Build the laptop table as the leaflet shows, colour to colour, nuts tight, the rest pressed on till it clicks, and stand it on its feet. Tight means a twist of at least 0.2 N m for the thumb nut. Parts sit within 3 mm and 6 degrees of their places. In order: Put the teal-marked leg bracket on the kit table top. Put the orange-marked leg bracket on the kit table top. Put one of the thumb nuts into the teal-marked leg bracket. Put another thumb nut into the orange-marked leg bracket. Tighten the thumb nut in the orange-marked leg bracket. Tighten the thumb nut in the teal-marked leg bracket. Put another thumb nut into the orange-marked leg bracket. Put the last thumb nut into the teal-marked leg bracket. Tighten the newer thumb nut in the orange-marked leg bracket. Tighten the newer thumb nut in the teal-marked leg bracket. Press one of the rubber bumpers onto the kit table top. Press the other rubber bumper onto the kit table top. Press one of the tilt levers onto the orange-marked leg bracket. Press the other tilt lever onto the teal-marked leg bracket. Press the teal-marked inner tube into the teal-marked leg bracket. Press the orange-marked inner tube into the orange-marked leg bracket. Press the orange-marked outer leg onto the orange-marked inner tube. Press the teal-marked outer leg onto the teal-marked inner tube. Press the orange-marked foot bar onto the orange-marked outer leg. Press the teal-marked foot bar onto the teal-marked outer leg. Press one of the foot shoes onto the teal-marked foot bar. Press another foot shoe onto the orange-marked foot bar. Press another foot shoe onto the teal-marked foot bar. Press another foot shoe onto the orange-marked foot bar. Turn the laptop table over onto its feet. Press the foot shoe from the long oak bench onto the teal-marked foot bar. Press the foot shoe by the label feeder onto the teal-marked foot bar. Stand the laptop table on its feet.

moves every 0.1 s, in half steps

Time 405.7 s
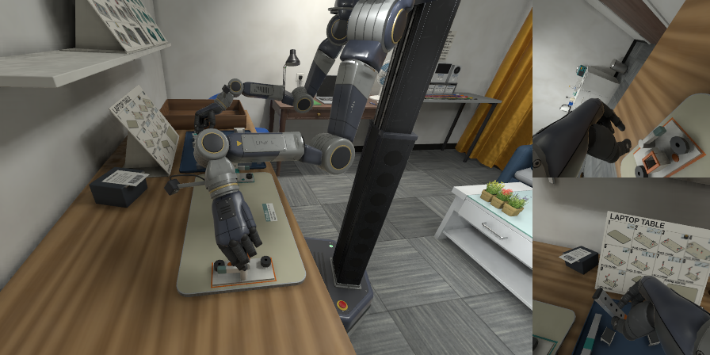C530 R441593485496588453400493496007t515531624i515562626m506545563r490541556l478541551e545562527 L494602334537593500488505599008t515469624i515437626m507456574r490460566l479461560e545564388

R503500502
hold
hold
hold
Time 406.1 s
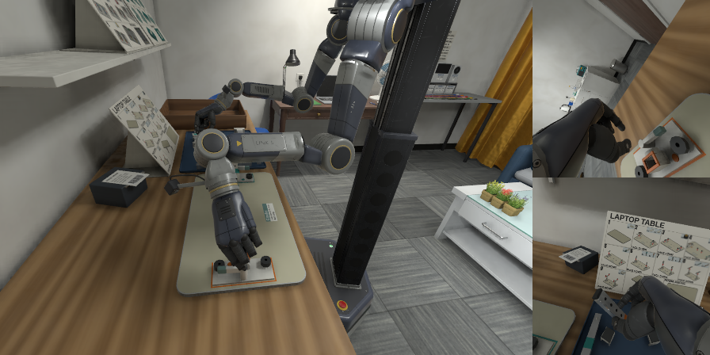C530 R441593485496588453400493496007t515531624i515562626m506545563r490543556l478541551e545562527 L494602334537593500488505599008t515469624i515437626m507456574r490460566l479461560e545564388

B499502501
B497508503
B494516506
B491525509
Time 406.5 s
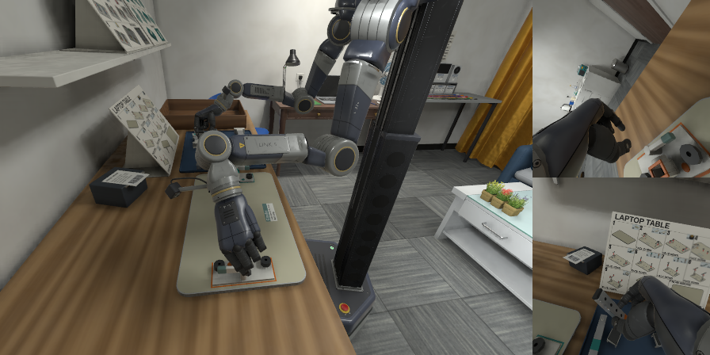C530 R442593479497588452400493494007t515531624i515562626m506545563r490543556l478541551e545562523 L497601329537593500486506599008t515469624i515437626m507456574r490460566l479461560e547564384

B488533513
B485541516
B483547518
B481552519
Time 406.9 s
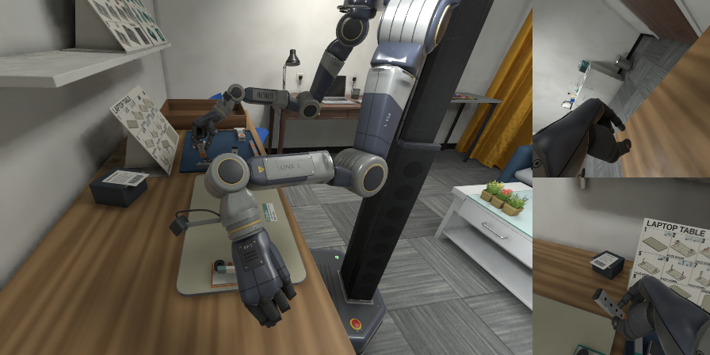C530 R447593451499588453401493489007t515531624i515562626m506545563r490543556l478541551e547562502 L509601304537593502481505598008t515469624i515437626m507456574r490460566l479461560e556564364

B479555521
B478558522
B477560523
B477561524
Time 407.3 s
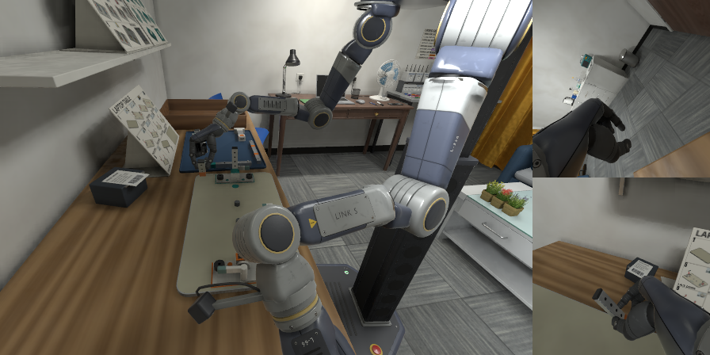C530 R454593419502588453402493483007t515531624i515562626m506545563r490543556l478541551e552562473 L525601276537593504475505597008t515469624i515437626m507456574r490460566l479461560e570564336

B477561524
B478559522
B479556521
B480551520
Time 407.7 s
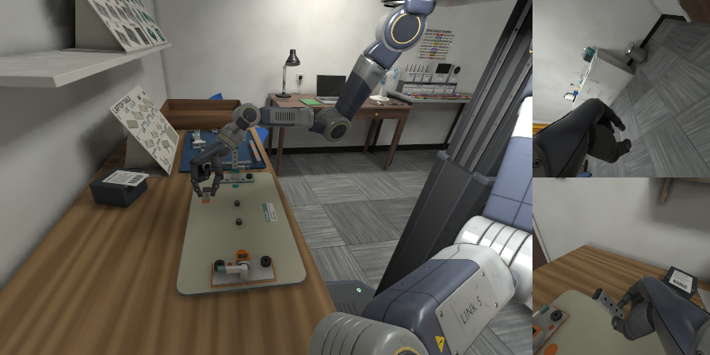C530 R467593378506588453403493475007t515531624i515562626m506545563r490543556l478541551e559562443 L549602241536593507468505595008t515469624i515437626m507456574r490460566l479461560e586564308

B482546518
B485540515
B488533512
B491525510
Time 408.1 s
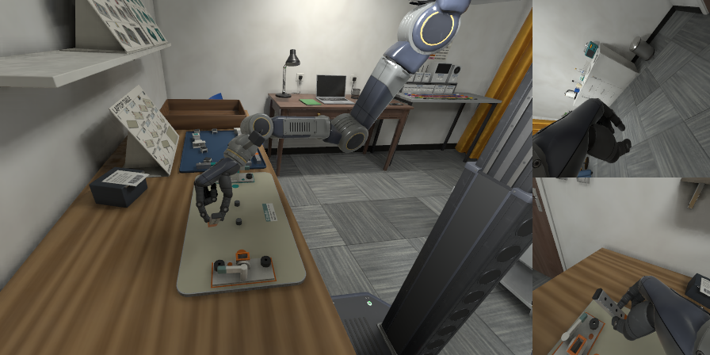C530 R476593355508588454404493471007t515531624i515562626m506545563r490543556l478541551e565562423 L564602222536593509464505593008t515469624i515437626m507456574r490460566l479461560e599564289

B494517507
B497509503
hold
hold
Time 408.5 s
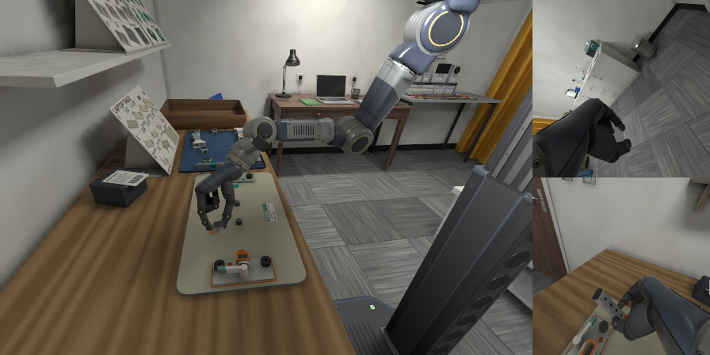C530 R477593351508588454405493470007t515531624i515562626m506545563r490543556l478541551e567562418 L567602218536593509463505593008t515469624i515437626m507456574r490460566l479461560e603564284

hold
hold
hold
hold
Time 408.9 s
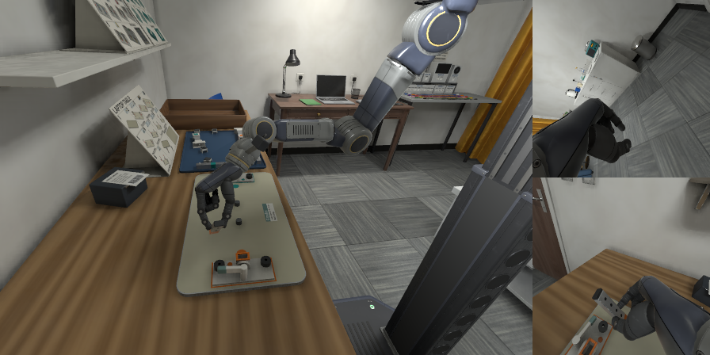C530 R477593351508588454405493470007t515531624i515562626m506545563r490543556l478541551e567562418 L567602219536593509463505593008t515469624i515437626m507456574r490460566l479461560e602564284

hold
hold
R505498503496500500500
R521496500477504492500
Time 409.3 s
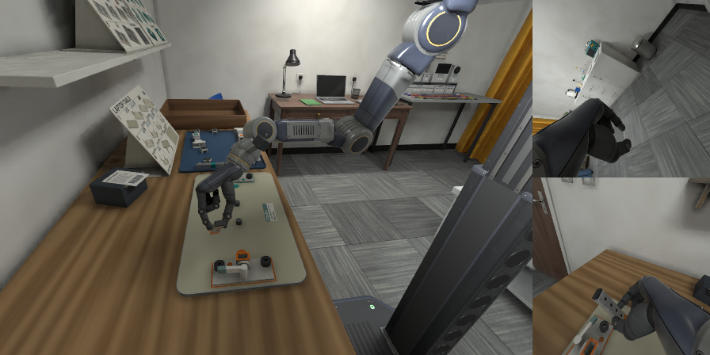C530 R477593351508588452405493470007t515531624i515562626m506545563r490543556l478541551e567562418 L566602219536593509463505593008t515469624i515437626m507456574r490460566l479461560e603564284

R537494500456508485500
R544492499445510483500
R545492497445510483500
R545494497446510482500
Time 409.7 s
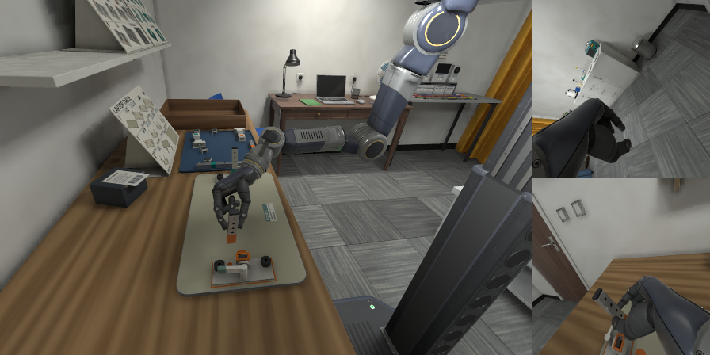C530 R488590349514558420402496481007t515531624i515562626m506545563r490543556l478541551e579566417 L567602219536593509463505593008t515469624i515437626m507456574r490460566l479461560e603564284

R543500496448508483500
R529518498465506490500
R514534499482502495500
R507526499493500496500
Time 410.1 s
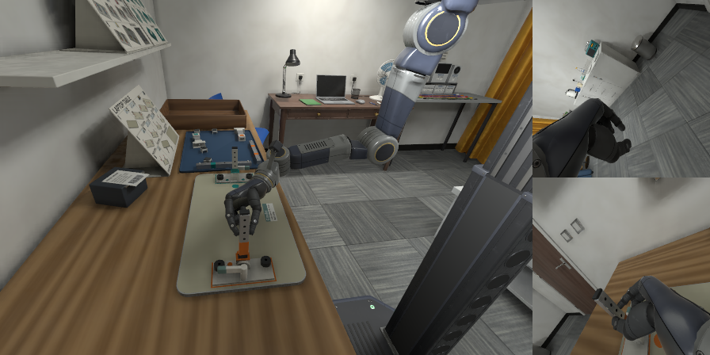C530 R493594348515537408401500484007t514531624i515562626m506545563r490543556l478541551e587568416 L567602219536593509463505593008t515469624i515437626m507456574r490460566l479461560e602564284

hold
hold
hold
hold
R501500503499506502500
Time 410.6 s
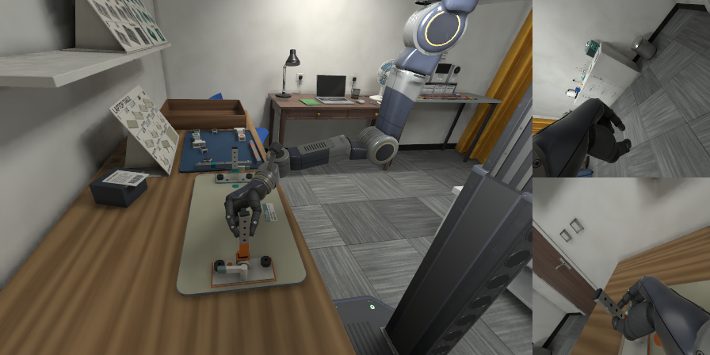C530 R493595348514537408401500485007t514531624i515562626m506545563r490543556l478541551e587568416 L567602219536593509463505593008t515469624i515437626m507456574r490460566l479461560e602564284

R501500503497512501500
R503500502496514500500
R505500503496514500500
R503500504
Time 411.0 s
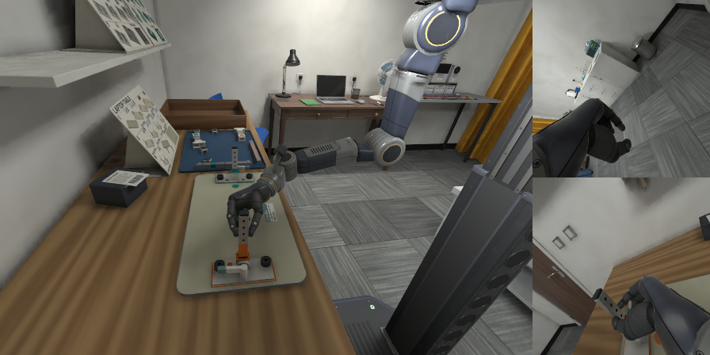C530 R493595348505535406400500495007t514531624i515562626m506545563r490543556l478541551e591568415 L567602219536593509463505593008t515469624i515437626m507456574r490460566l479461560e602564284

hold
hold
Rt503516495
hold
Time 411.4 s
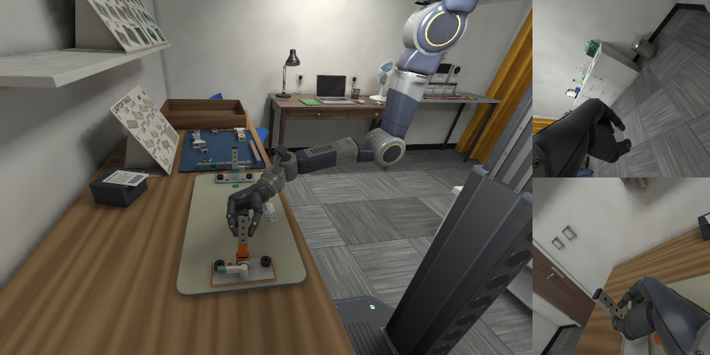C530 R492595348505535406400500495007t515531624i515562626m506545563r490543556l478541551e592568414 L566602219536593509463505593008t515469624i515437626m507456574r490460566l479461560e602564284

hold
R502498501499502502500
R502500501499504502500
R502504501
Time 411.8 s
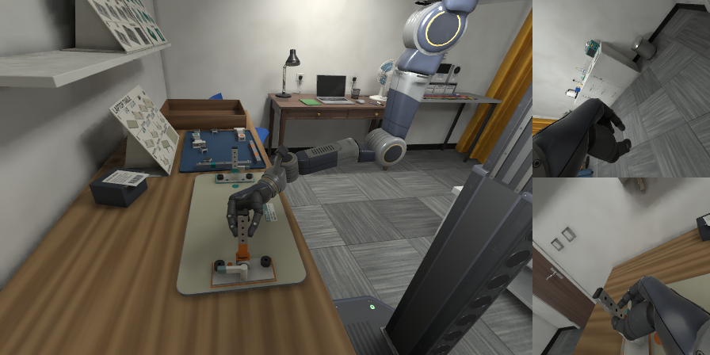C530 R492595348503535406400499497007t515531624i515562626m506545563r490543556l478541551e592568414 L567602219536593509463505593008t515469624i515437626m507456574r490460566l479461560e602564284

R501506503
R501506503
R502506501
R502506501
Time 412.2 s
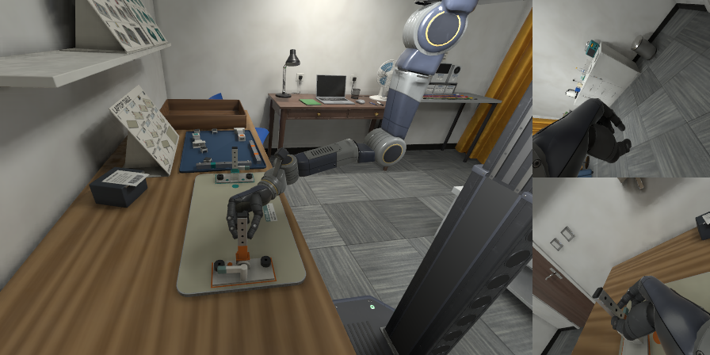C530 R492597348503534406400499497007t516531624i515562626m506545563r490543556l478541551e592568414 L566602219536593509463505593008t515469624i515437626m507456574r490460566l479461560e602564284

R502508501
hold
Rt500516495i503485494
hold
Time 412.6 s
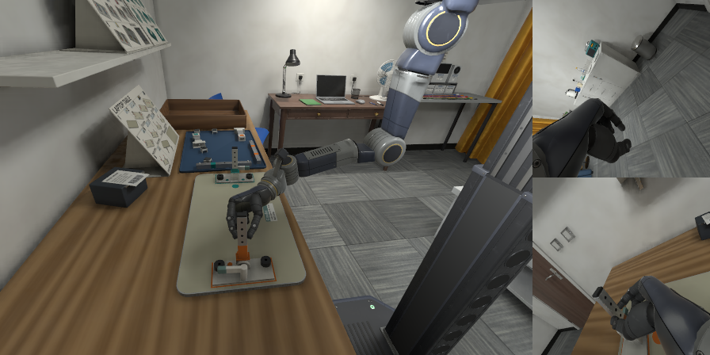C530 R492597348502534406400499497007t517531624i516561625m506545563r490543556l478541551e592568414 L567602219536593509463505593008t515469624i515437626m507456574r490460566l479461560e602564284

hold
hold
R503494499
R503484499t498516495
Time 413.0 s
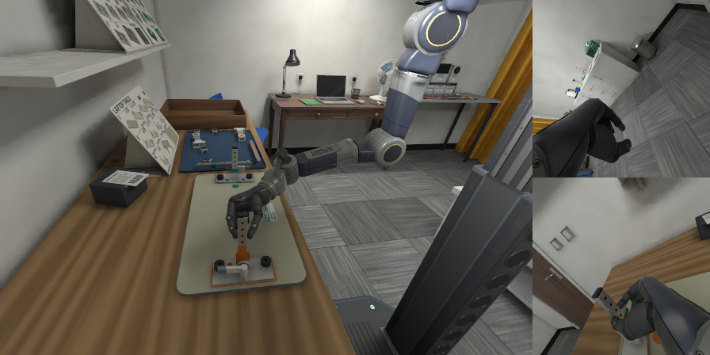C530 R492596348503534406400499497007t516531624i516561625m506545563r490543556l478541551e592568414 L566602219536593509463505593008t515469624i515437626m507456574r490460566l479461560e602564284

R502484501
hold
hold
Rt503516495
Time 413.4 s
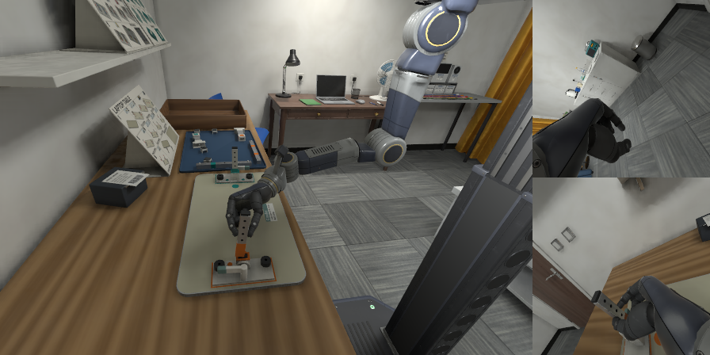C530 R492595348503534406400499497007t513531624i516562625m506545563r490543556l478541551e592568414 L567602219536593509463505593008t515469624i515437626m507456574r490460566l479461560e602564284

hold
hold
R502498501500500491500
R502498501501500482500
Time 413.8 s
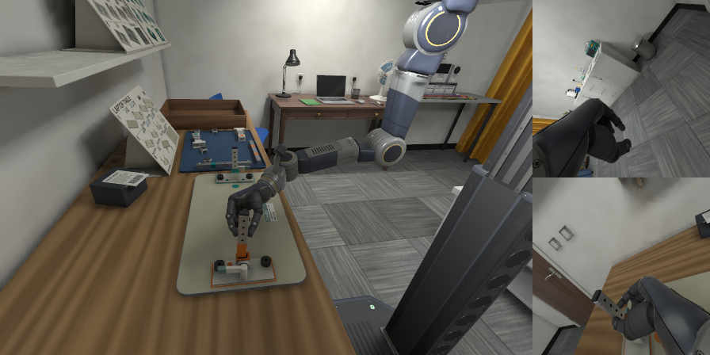C530 R492595348504534406400502497007t514531624i516562625m506545563r490543556l478541551e592568414 L566602219536593509463505593008t515469624i515437626m507456574r490460566l479461560e602564284

hold
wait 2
R501498503
R501500503501500503500
R501502503
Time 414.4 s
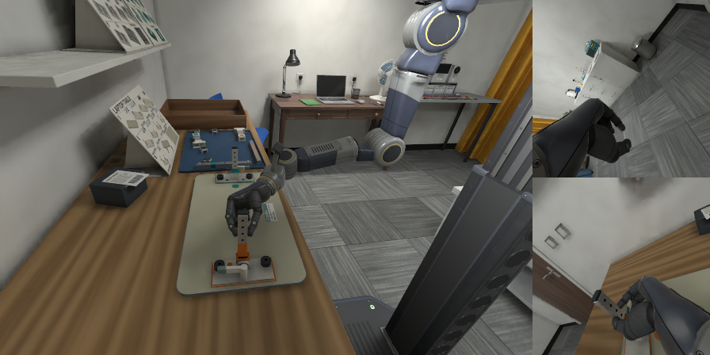C530 R492595348505535406400507497007t514531624i516562625m506545563r490543556l478541551e591568414 L567602219536593509463505593008t515469624i515437626m507456574r490460566l479461560e602564284

R503506504t504516495
R501506503
R502506501
R502506501
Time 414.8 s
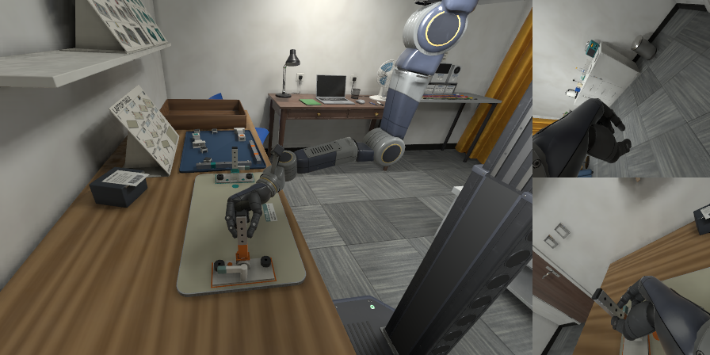C530 R492596348505535406400506497007t516531624i516561625m506545563r490543556l478541551e591568415 L567602219536593509463505593008t515469624i515437626m507456574r490460566l479461560e602564284

R503508502
hold
hold
hold
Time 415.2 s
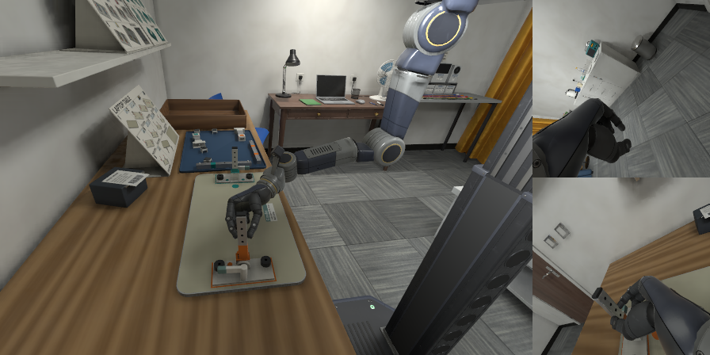C530 R492597348505535406400506497007t517531624i516561625m506545563r490543556l478541551e591568414 L567602219536593509463505593008t515469624i515437626m507456574r490460566l479461560e602564284

R503492499
R503484499
R502486501
Rt500517495
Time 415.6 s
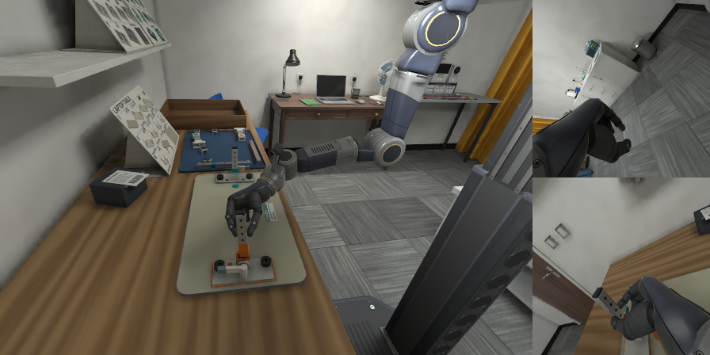C530 R492595348505535406400506497007t517531624i516561625m506545563r490543556l478541551e592568414 L566602219536593509463505593008t515469624i515437626m507456574r490460566l479461560e602564284

hold
hold
hold
R502498501501494510500
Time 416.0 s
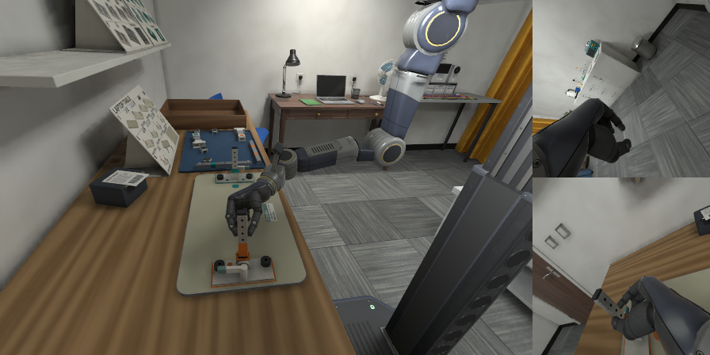C530 R492595348505535406400506497007t515531624i516561625m506545563r490543556l478541551e592568414 L567602219536593509463505593008t515469624i515437626m507456574r490460566l479461560e602564284

R503498499501490519500
R502498501501494514500
hold
hold
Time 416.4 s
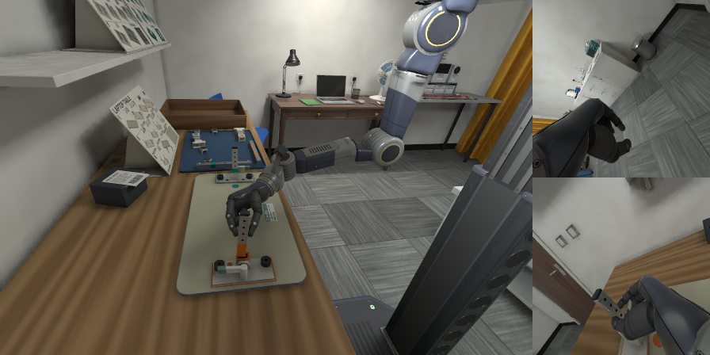C530 R492595348506537407400497492007t515531624i516561625m506545563r490543556l478541551e591568415 L566602219536593509463505593008t515469624i515437626m507456574r490460566l479461560e602564284

R500500504498502495500
R496500507499502490500
R497502505
R501506503
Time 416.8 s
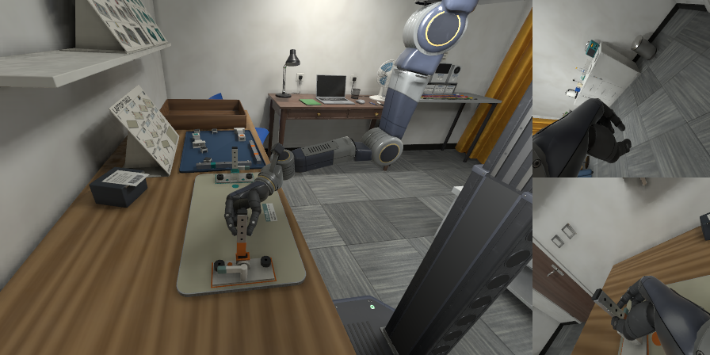C530 R492595349507536407400501493007t515531624i516561625m506545563r490543556l478541551e590568415 L567602219536593509463505593008t515469624i515437626m507456574r490460566l479461560e602564284

R502508501t503517494i502486495
R502506501
R502506501
R501506503
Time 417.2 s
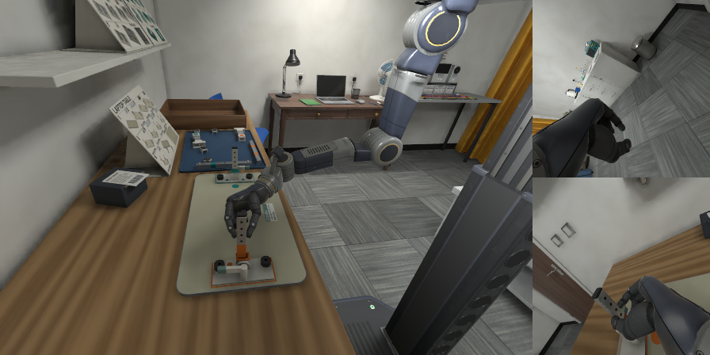C530 R492597349507536407400501493006t517532624i517562625m506545563r490543556l478541551e589568415 L567602219536593509463505593008t515469624i515437626m507456574r490460566l479461560e602564284

R501506503
hold
Rt500516495i501485495
hold
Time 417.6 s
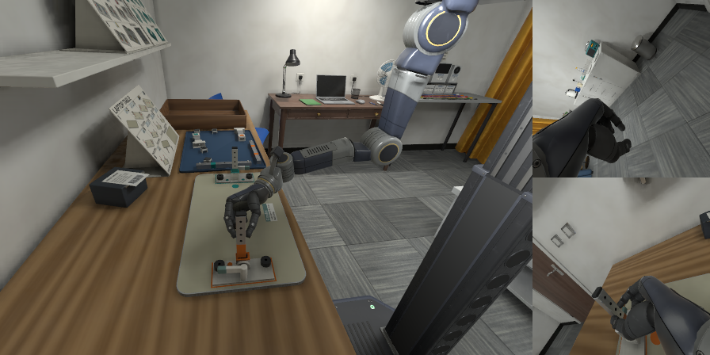C530 R491597349507536407400501493006t517532624i516562625m506545563r490543556l478541551e589568415 L567602219536593509463505593008t515469624i515437626m507456574r490460566l479461560e602564284

hold
R504494500
R504486500501500498500
R502486501
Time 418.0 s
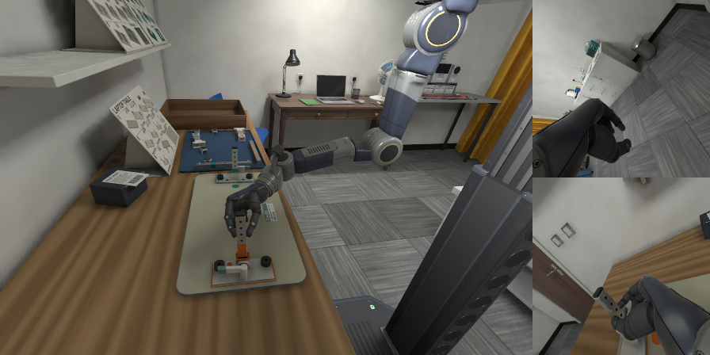C530 R492596349507536407400502493007t516532624i515562625m506545563r490543556l478541551e590568415 L566602219536593509463505593008t515469624i515437626m507456574r490460566l479461560e602564284

hold
hold
hold
hold
R507498499499500506500
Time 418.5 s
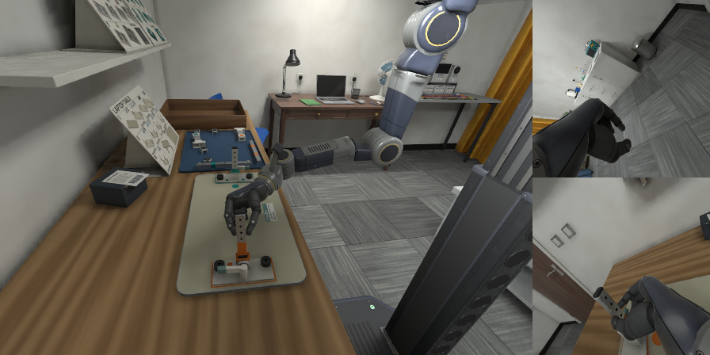C530 R492595349507536407400502493007t516532624i515562625m506545563r490543556l478541551e590568415 L567602219536593509463505593008t515469624i515437626m507456574r490460566l479461560e602564284

R511498497498500512500
hold
hold
hold
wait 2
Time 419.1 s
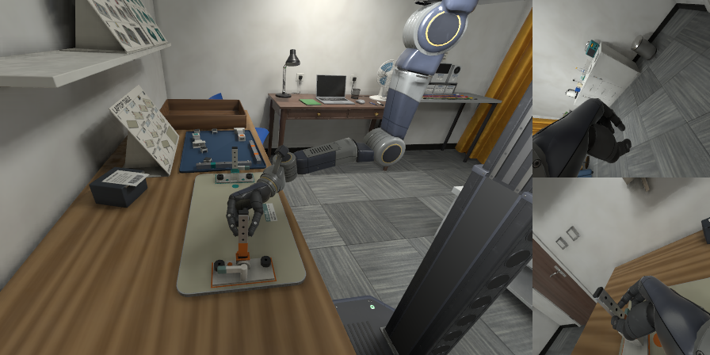C530 R493595348505535407400496493007t516532624i515562625m506545563r490543556l478541551e591568414 L567602219536593509463505593008t515469624i515437626m507456574r490460566l479461560e602564284

R503500504499500502500
Rt500516495
R503504502
R503506502
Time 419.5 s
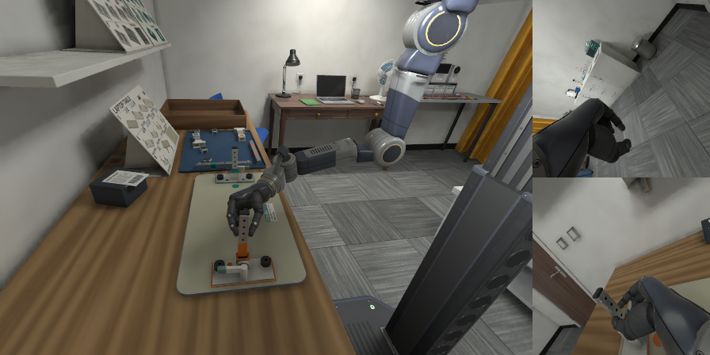C530 R493595348505535406400496493006t515532624i515562625m506545563r490543556l478541551e592568414 L567602219536593509463505593008t515469624i515437626m507456574r490460566l479461560e602564284

R502506501
R502506501
R501506503
R501506503
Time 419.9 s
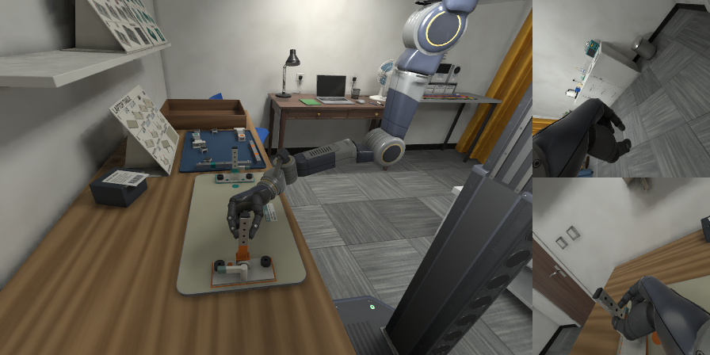C530 R493597348505535406400496493006t515532624i515562625m506545563r490543556l478541551e591568414 L567602219536593509463505593008t515469624i515437626m507456574r490460566l479461560e602564284

R502504501
hold
hold
R502516501t502522492i504479492
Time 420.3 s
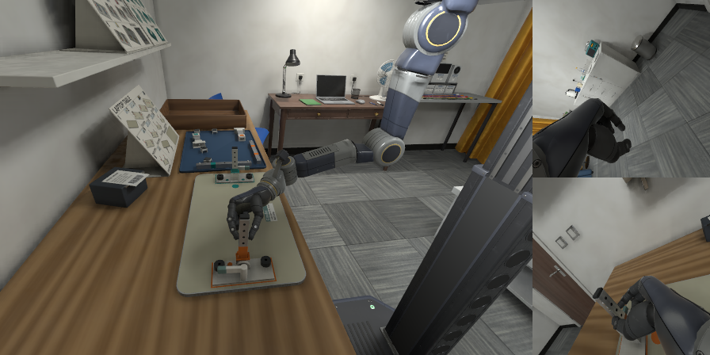C530 R493598348505535406400496493006t515532624i515562625m506545563r490543556l478541551e591568414 L566602219536593509463505593008t515469624i515437626m507456574r490460566l479461560e602564284

R501530503500498500500t502523492i504477492
R501526503t502523491i504477491
R502516501
R503512499
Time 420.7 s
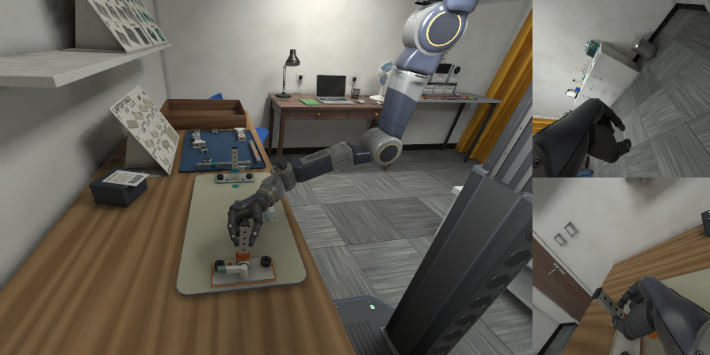C530 R493603348506535407400496492006t515532624i517562626m506545563r490543556l478541551e589568414 L566602219536593509463505593008t515469624i515437626m507456574r490460566l479461560e602564284

R501510498
R503508499
hold
R504500500
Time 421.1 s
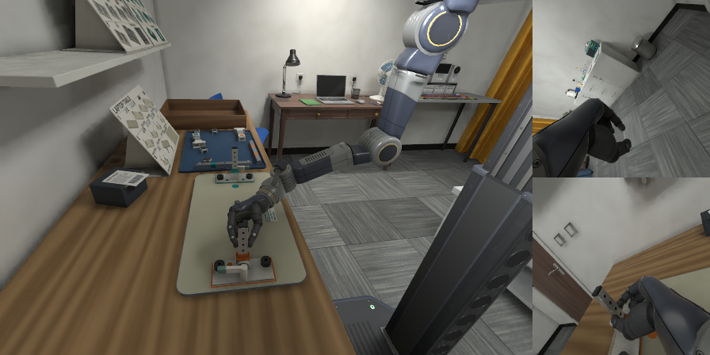C530 R493604348505535406400495493005t517533623i518563626m506545563r490543556l478541551e588568414 L567602219536593509463505593008t515469624i515437626m507456574r490460566l479461560e602564284

R503494502
R503490502
R503488502
hold
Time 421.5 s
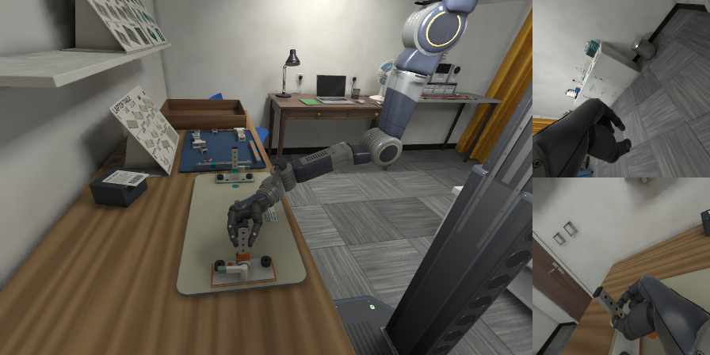C530 R493604348506536407400496492005t516533623i518563626m506545563r490543556l478541551e589568414 L566602219536593509463505593008t515469624i515437626m507456574r490460566l479461560e602564284

hold
hold
hold
Rt502521492i502476490
hold
